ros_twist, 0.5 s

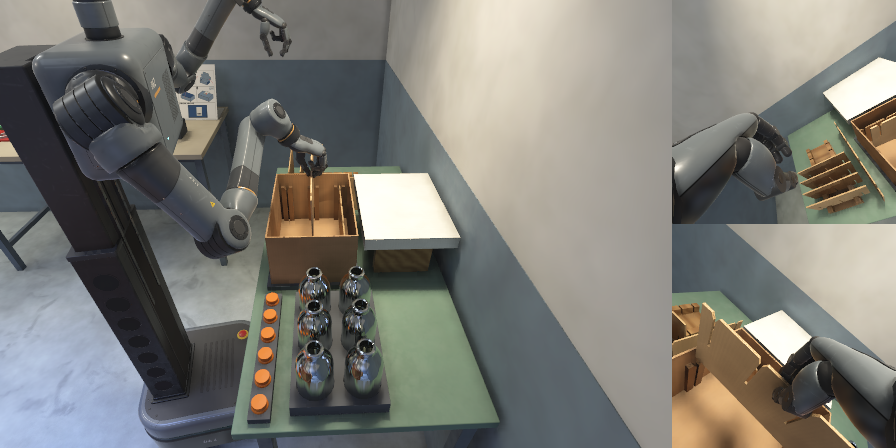R 463 80 307, 3 5 -100, 100 4 3, 0, tips 20 38 122, 24 54 123, 6 51 121, -13 40 67. L 407 449 567, 0 0 -100, -100 0 0, 22, tips 17 -28 123, 25 -66 124, 6 -66 125, -13 -40 67. Base. Camera 332 -850 832, 17 77 -61, 98 -21 1

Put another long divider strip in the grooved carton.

right_twist: {linear: {x: -0.002, y: 0.001, z: -0.133}, angular: {x: -0.02, y: 0.01, z: -0.02}}
right_gripper: {position: 0.000}
right_thumb: {thumb_x: 0.000, thumb_y: 0.000, thumb_z: 0.000}
right_index: {index_x: 0.000, index_y: 0.000, index_z: 0.000}
right_middle: {middle_x: 0.000, middle_y: 0.000, middle_z: 0.000}
right_ring: {ring_x: 0.000, ring_y: 0.000, ring_z: 0.000}
left_twist: {linear: {x: 0.000, y: 0.000, z: 0.000}, angular: {x: 0.00, y: 0.00, z: 0.00}}
left_gripper: {position: 0.022}
left_thumb: {thumb_x: 0.000, thumb_y: 0.000, thumb_z: 0.000}
left_index: {index_x: 0.000, index_y: 0.000, index_z: 0.000}
left_middle: {middle_x: 0.000, middle_y: 0.000, middle_z: 0.000}
left_ring: {ring_x: 0.000, ring_y: 0.000, ring_z: 0.000}
cmd_vel: {linear: {x: 0.000, y: 0.000}, angular: {z: 0.000}}
